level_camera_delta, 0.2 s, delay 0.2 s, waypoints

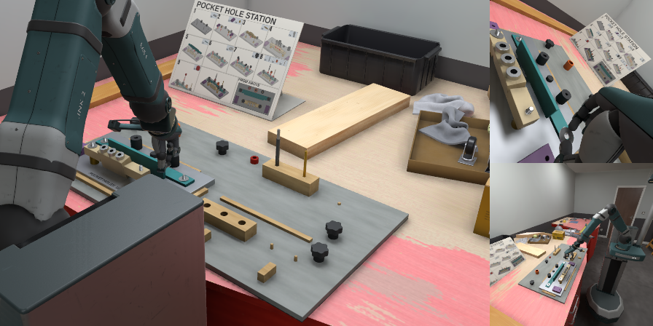R -165 681 1161, 0 100 1, 21 -1 98, 11, tips 17 26 107, 19 58 108, 7 45 65. Base. Camera 779, 1 50 87, 100 -1 0

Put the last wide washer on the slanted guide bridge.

R436506518500487500489t499501498i501495498m500500500 B500500500
